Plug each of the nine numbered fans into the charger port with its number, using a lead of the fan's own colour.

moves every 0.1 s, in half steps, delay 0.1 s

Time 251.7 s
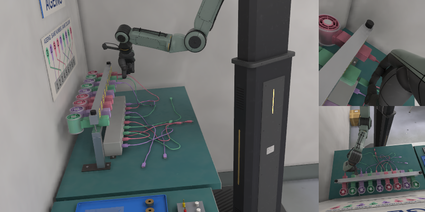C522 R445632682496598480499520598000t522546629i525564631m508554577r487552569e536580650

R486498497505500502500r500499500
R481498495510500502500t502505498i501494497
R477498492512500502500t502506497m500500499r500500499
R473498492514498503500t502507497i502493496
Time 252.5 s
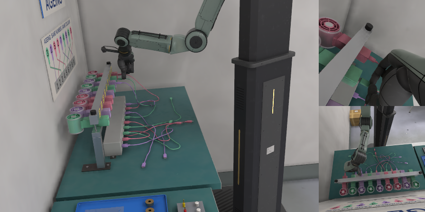C522 R444632682495599490500510600000t522547629i525565632m508554576r487551568e535580648

R492498501488498498500t502508495
R492498501491498499500
R492498501
hold
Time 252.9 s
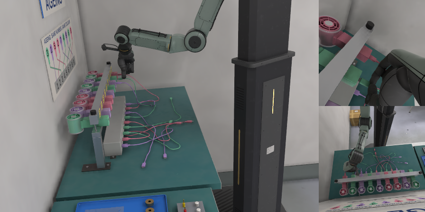C522 R444632682496598483499517599000t522547629i525565632m508554576r487551568e535580649

hold
R493498499
R497498499
R502500499
R506500500
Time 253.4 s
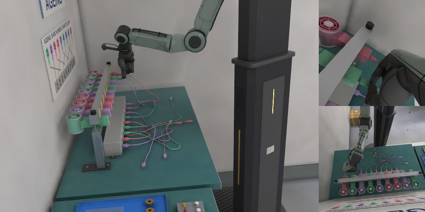C522 R444632682496598483499517599000t522547629i525565632m508554576r487551568e536580649

R509500501499500503500t501506497i501493496m500500499
R509504501497502512500t501504498i501495497
R509512501494502522500m500500501
R507514501495502528500r500500501
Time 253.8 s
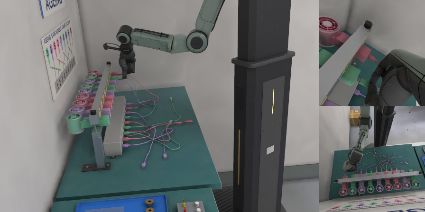C522 R445632682492598482499518598000t522547629i525564632m508554575r487551568e539581649

R504512500494502531500
R504512498494502531500
R504514500494502531500
R503514501494504531500t500505497i500494496
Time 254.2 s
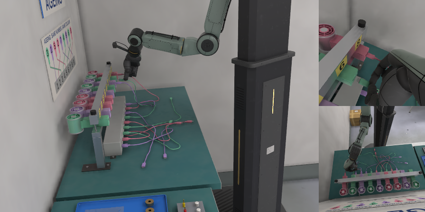C522 R445635682471593477496522597000t522547629i526564632m508554577r487551569e551585648

R502512499495504528500t501506497i501493496m500500499r500500499
R502506499496502517500t501507497i501492496
Rt501508496i501491495
R500500500501500502500t501506497i501494496
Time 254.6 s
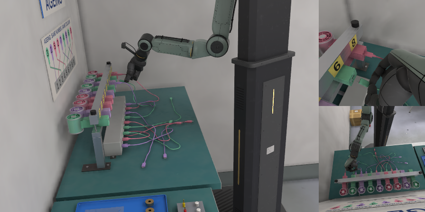C522 R445637682454585474493526596000t522546629i526564632m508554576r487551568e561587647

Rt501504498i501495497
Rm500500501r500500501
hold
R500498500500500496500
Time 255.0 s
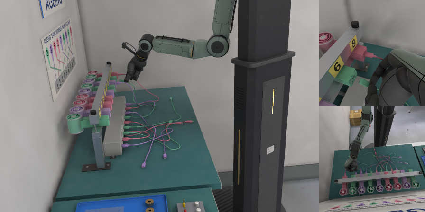C522 R445637682453585474493525597000t522546629i525564632m508554576r487551568e562587647

R500492500499498483500
R500484500497498473500
R496480502498496468500t501505498
R498482501499496466500t501506497i501494496
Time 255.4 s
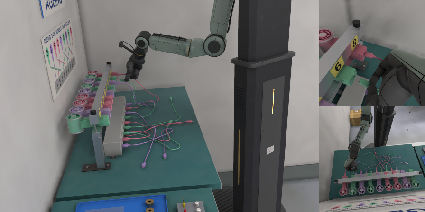C522 R446635682463589474495527596000t522546629i525564632m508554577r487551569e556586648

R498482501498496464500t501507497i501493496r500500499
R498482501496496469500t501508496m500500499
R498490501497498484500i502491495
R501498502500500494500t501507497i501493496
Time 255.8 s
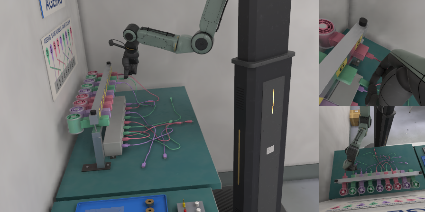C522 R446632682485595471499529596000t522546629i525564632m508554577r487551568e542582651

Rt501504498i501495497
R500498500m500500501
Rr500500501
hold
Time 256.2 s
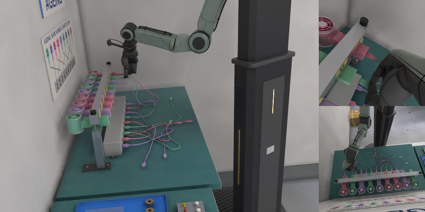C522 R446631682488595471500529596000t522546629i525564632m508554576r487551568e541582651

R494500500501500497500
R488498498502498495500
R488498498
R488500498
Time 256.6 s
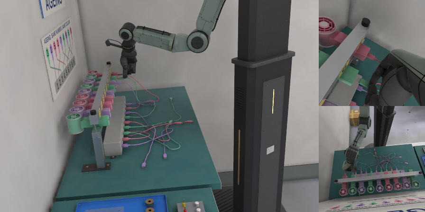C522 R445631682490595472500528596000t522546629i525564632m508554577r487551569e539581651

R489500500
R487498499t501505498m500499501
R484498498504500500500i501494496
R481498495509500501500t501506497i501493496m500500499r500500499
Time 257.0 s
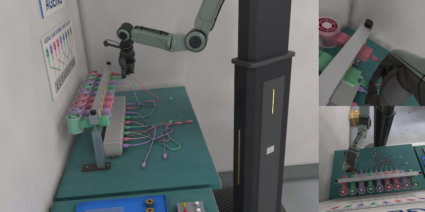C522 R444631682491596472500528596000t522546629i525564632m508554577r487551569e536580651

R479498491512500503500t502507496i502492495
R477498492514500503500t502507496i502491494
R484498494512500502500t502508496i502490494
hold
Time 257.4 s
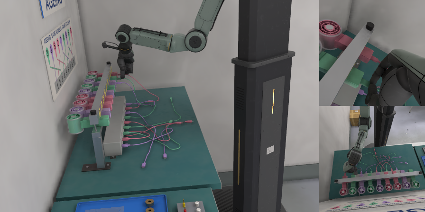C522 R442632682491598480501520598000t522547629i525565632m509554576r487551568e536580650

R491498499496498502500
R497498503489498500500
R499500503487498499500
R501500502491498499500
